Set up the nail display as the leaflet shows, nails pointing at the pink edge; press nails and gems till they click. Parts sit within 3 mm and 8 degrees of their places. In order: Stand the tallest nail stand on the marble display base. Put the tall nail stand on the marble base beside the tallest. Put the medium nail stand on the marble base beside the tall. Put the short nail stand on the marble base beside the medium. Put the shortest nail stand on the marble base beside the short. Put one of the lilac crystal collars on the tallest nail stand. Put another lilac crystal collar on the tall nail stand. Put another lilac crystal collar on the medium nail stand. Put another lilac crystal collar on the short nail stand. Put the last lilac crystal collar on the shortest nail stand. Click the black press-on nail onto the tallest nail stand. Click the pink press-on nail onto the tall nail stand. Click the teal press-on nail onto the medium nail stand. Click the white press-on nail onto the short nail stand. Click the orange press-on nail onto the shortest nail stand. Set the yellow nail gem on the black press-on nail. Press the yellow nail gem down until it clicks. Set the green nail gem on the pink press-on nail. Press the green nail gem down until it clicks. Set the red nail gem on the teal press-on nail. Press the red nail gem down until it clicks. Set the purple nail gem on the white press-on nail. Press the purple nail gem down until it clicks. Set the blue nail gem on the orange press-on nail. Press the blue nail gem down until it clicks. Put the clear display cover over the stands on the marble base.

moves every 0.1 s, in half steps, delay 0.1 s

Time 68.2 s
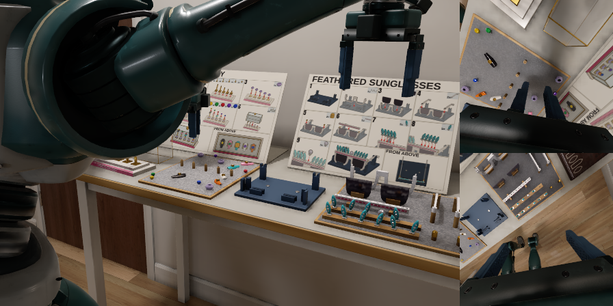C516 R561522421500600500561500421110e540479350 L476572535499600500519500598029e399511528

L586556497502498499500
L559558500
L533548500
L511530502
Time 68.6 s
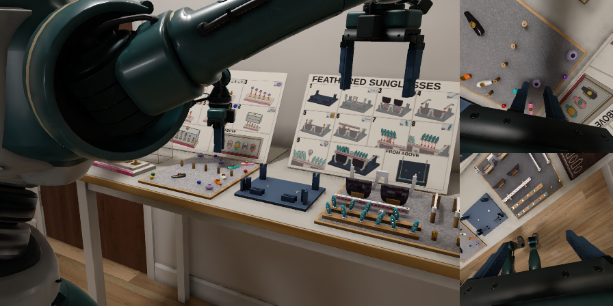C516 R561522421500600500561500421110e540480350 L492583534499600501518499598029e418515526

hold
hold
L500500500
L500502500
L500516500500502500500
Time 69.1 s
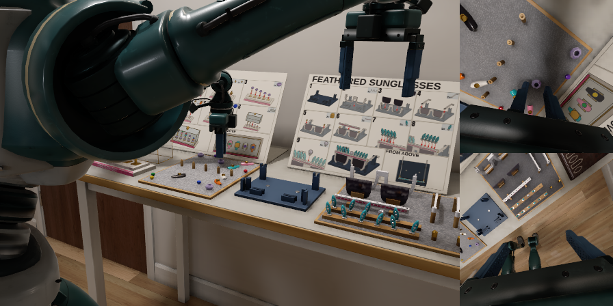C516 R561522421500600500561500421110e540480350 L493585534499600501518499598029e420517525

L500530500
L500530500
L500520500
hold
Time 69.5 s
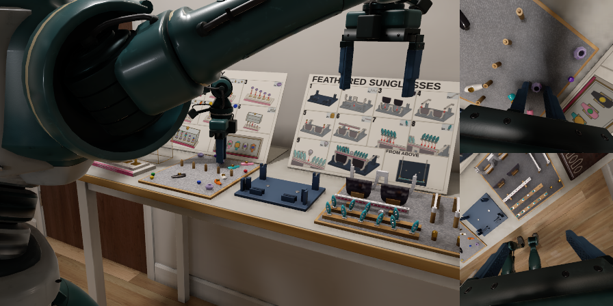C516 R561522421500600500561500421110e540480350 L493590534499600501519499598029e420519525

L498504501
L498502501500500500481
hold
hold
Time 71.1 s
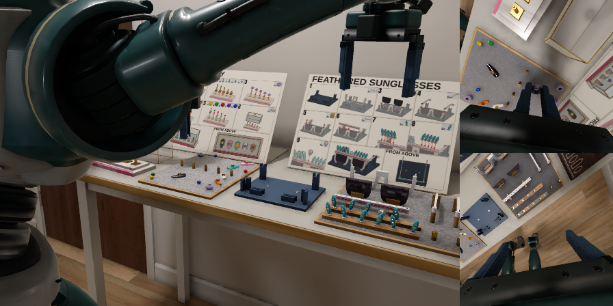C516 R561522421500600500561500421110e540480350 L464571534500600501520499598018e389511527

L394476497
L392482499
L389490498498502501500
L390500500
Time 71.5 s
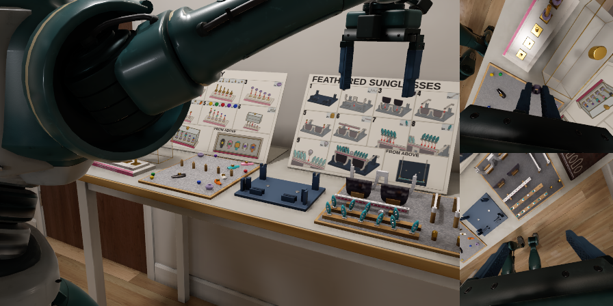C516 R561522421500600500561500421110e540480350 L442565533500600501520499598018e367511521

L399518499
L415534498
L444546498
L471546500
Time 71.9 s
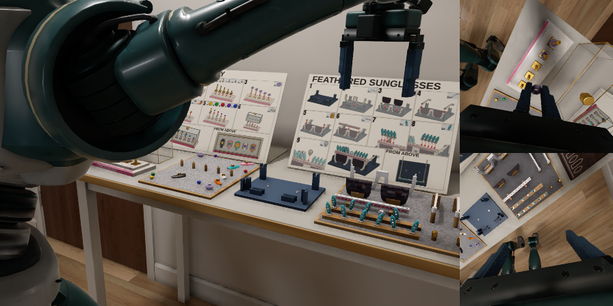C516 R561522421500600500561500421110e540480350 L420568533500600500521500598018e349512509

L488530500
hold
L500500500
hold
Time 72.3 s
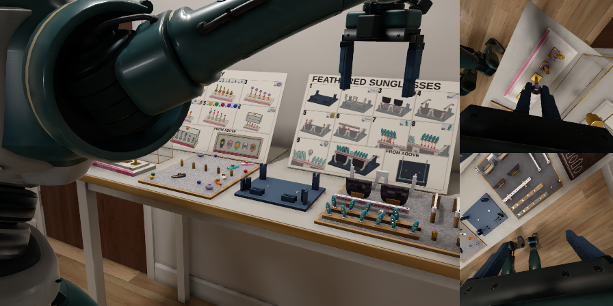C516 R561522421500600500561500421110e540480350 L416575533499600500521500598018e346512506

hold
L500508500500502500500
L500516500500504500500
L500518500500504500500
L501518502
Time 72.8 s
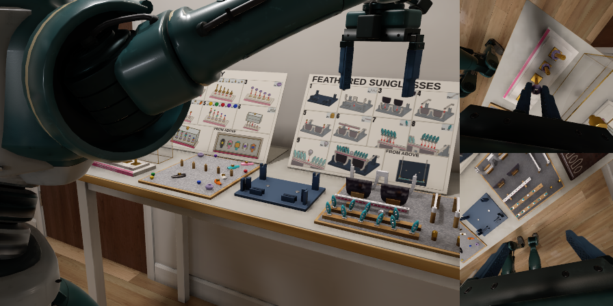C516 R561522421500600500561500421110e540480350 L416577533499600500523500597018e347512507

L500524500
L500534500
L500538500
L500536500
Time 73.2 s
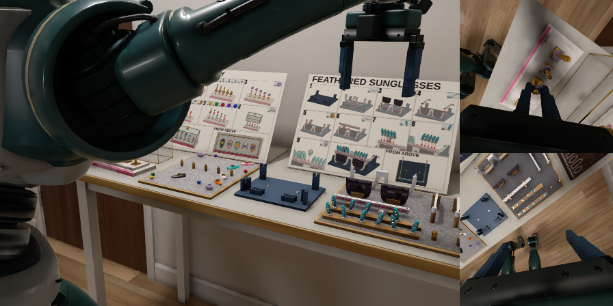C516 R561522421500600500561500421110e540480350 L417583533499600500523500597018e347512507

L500528500502500499500
L500518500
L500510500
hold
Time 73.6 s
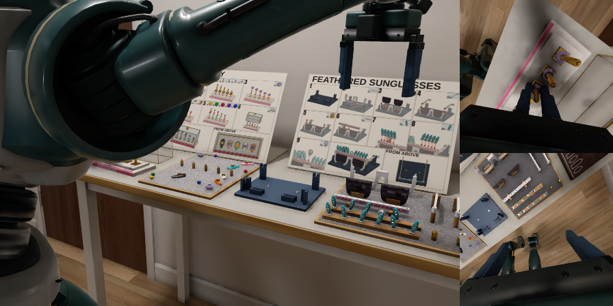C516 R561522421500600500561500421110e540480350 L416588533500600501523499597018e348512508

hold
L500500500500500500510
L500500500500500500508
hold
hold
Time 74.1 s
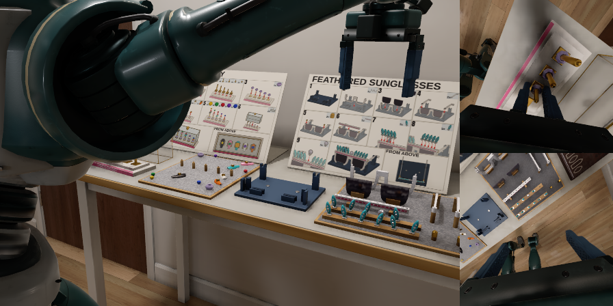C516 R561522421500600500561500421110e540480350 L416588533499600501523500597028e348512508

L500490500
L500470500
L508446502
L517426504500502500500
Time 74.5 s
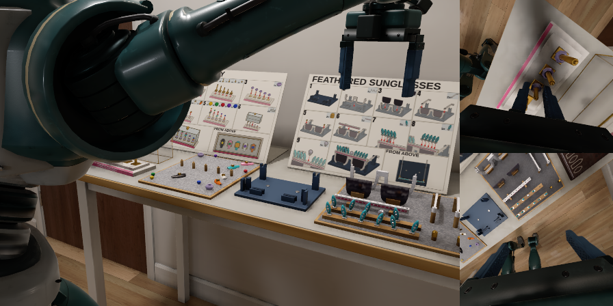C516 R561522421500600500561500421110e540480350 L417585533500600501523499597026e348512508

L535420510500506500500
L554428517498510501500
L573444524498512501503
L588462526500514500500e581494555
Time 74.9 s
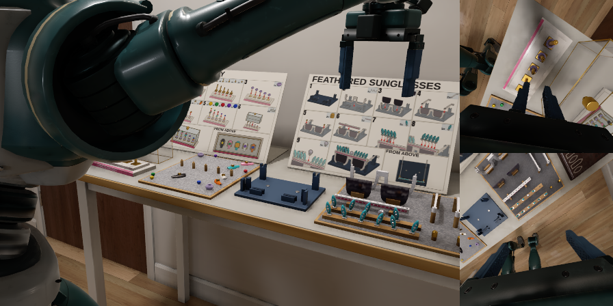C516 R561522421500600500561500421110e540480350 L424570535500600501527500596026e352512511

Re500496500 L597480528500514500500e590486551
L599496531500514500500
L597508532503516501500
L598522530500516500500
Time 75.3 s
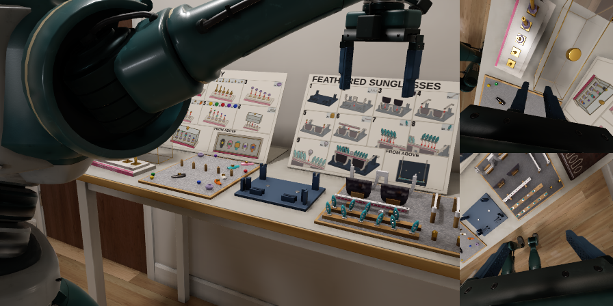C516 R561522421500600500561500421110e540479350 L443564541499600500536500593029e371510522

L596532531502516499500
L592542528502514499500
L584552527502514499500
L573564524500512500500
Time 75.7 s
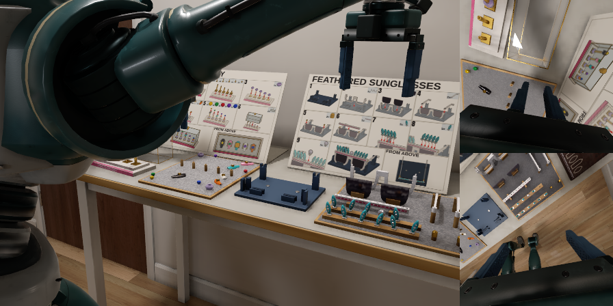C516 R561522421500600500561500421110e540479350 L461569547499600500546500589029e392511527

L554566517500508500500e564518499
L533560510501504497500
L513540506
L501520502
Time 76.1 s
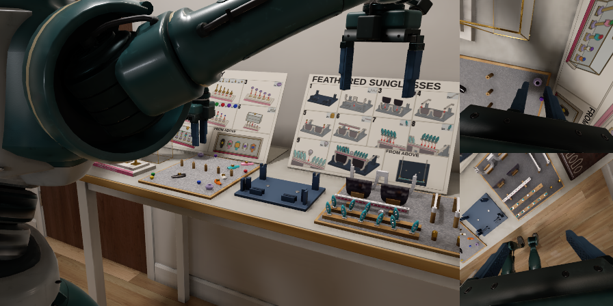C516 R561522421500600500561500421110e539480350 L476583551499600500552500585029e406515528

hold
hold
L500500500
L500510500
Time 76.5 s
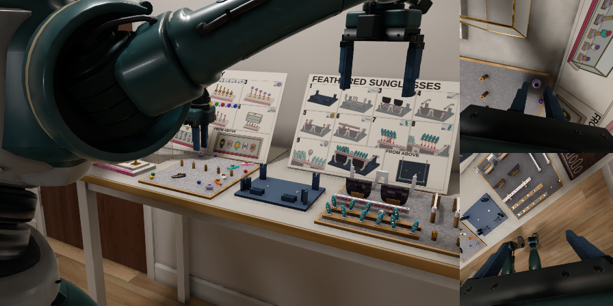C516 R561522421500600500561500421110e539480350 L476585551500600501553500585029e406516527

L500526500501502502500
L500530500
L500524500
L500514500
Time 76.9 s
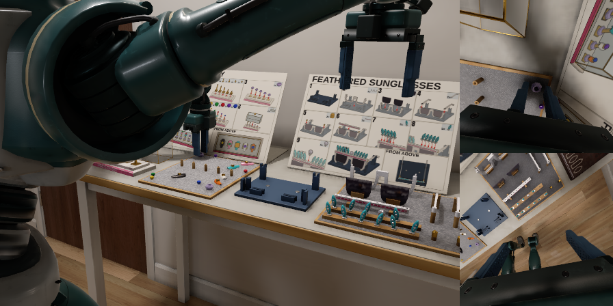C516 R561522421500600500561500421110e539480350 L476590551499600501553500585029e407518527

hold
L500502500
L500502500499500498481
hold
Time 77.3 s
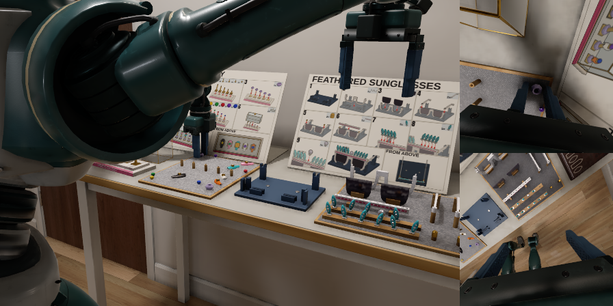C516 R561522421500600500561500421110e540480350 L476591551499600501553500585029e407518527

hold
hold
hold
hold
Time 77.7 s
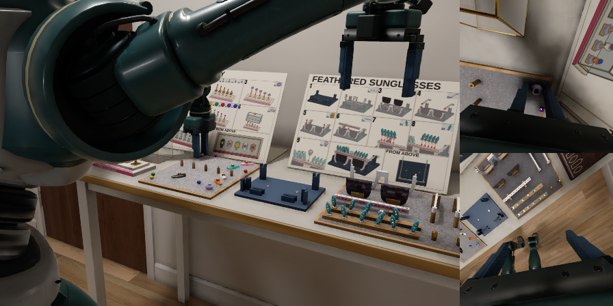C516 R561522421500600500561500421110e540480350 L476591551500600501553500585025e407519527

hold
hold
L500496500
L500478500
L497458499
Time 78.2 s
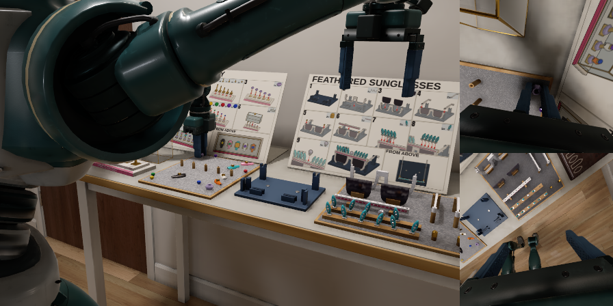C516 R561522421500600500561500421110e540480350 L476591551500600501553500585018e407518527

L483436492500496500500
L466420484500492500500
L446422475500490500500
L429434467499488503500
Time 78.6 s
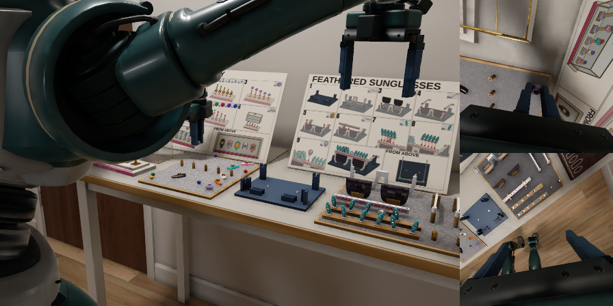C516 R561522421500600500561500421110e540480350 L473578550500600501551499586018e401514528

L418450462499484503500
L412462459498482501500
L406476458498482501500
L403488458498482501500
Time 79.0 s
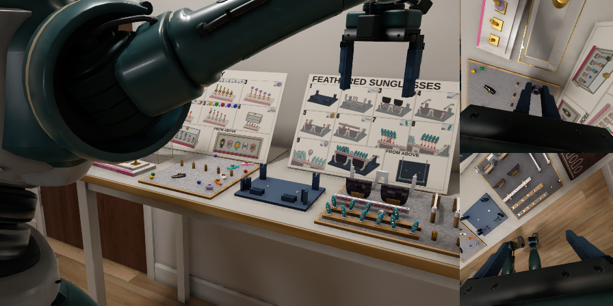C516 R561522421500600500561500421110e540480350 L456567542500600501541499591018e382510526

L402500456498482501500
L402512456498482501500
L412530459498482501500
L425544465498484501500
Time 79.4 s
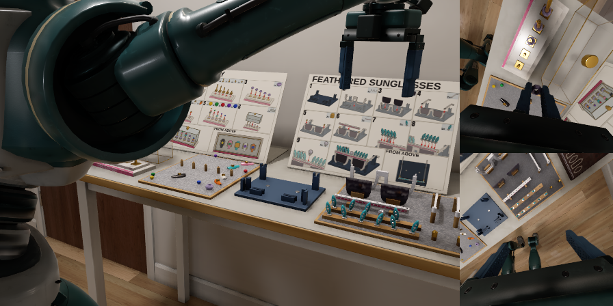C516 R561522421500600500561500421110e540480350 L436566533500600501529499596018e362512518

L450548478498490501500
L474544489
L491528497500498500500
hold
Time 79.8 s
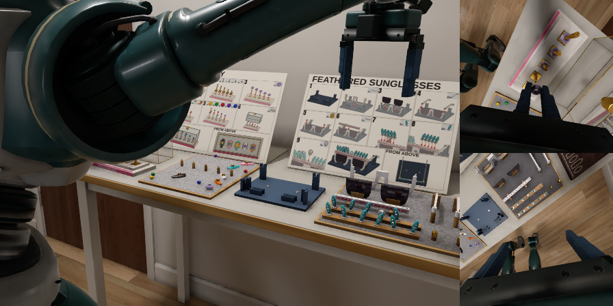C516 R561522421500600500561500421110e539480350 L425576528499600500521500598018e352513511

hold
hold
L500508500
L500516500
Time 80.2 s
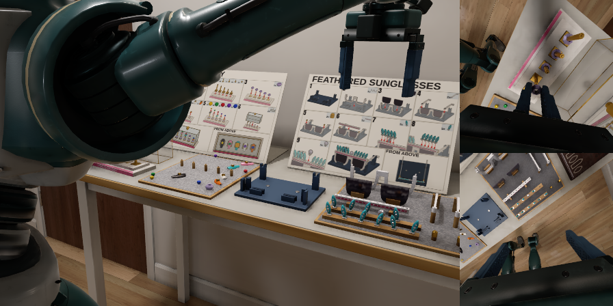C516 R561522421500600500561500421110e539480350 L424577528500600501521500598018e352513511

L500518500
L502520499
L502532499
L500544500
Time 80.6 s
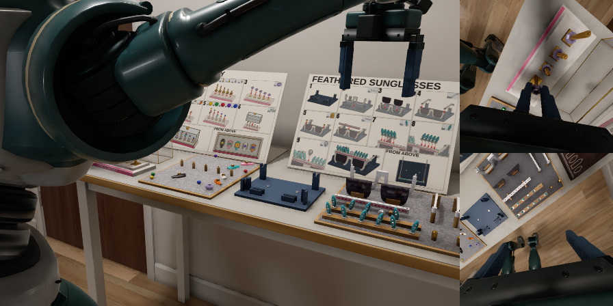C516 R561522421500600500561500421110e540480350 L424581528500600501521500598018e352513511

L500538500
L500524500
hold
L500502500
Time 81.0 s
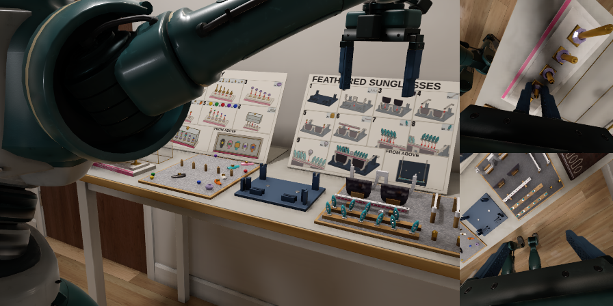C516 R561522421500600500561500421110e540480350 L424588528499600501521499598018e353513512

hold
hold
L500500500500500500510
L500500500500500500508
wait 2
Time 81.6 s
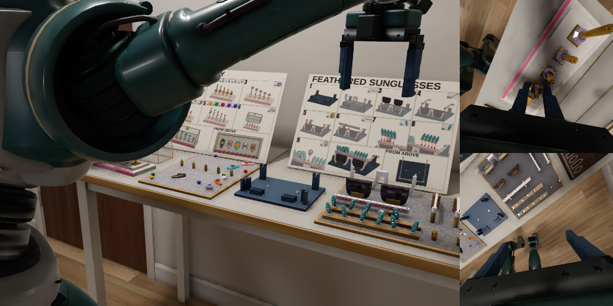C516 R561522421500600500561500421110e540480350 L424588528500600501521499598026e353513512

L500488500
L500468500
L508452495
L521450484500502500500
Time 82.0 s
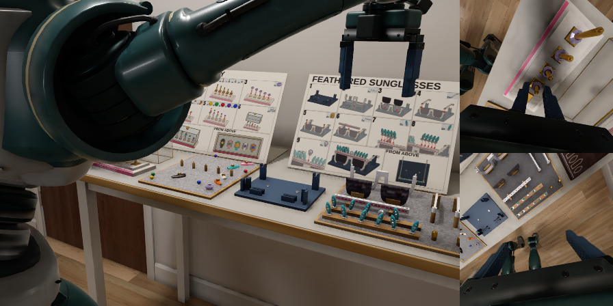C516 R561522421500600500561500421110e540480350 L424584528500600501521499598026e353513512

L543456467500504500503
L567468452500504500500
L582478440500504500500e578492547
Re500492500 L591488434500506500500e594488549
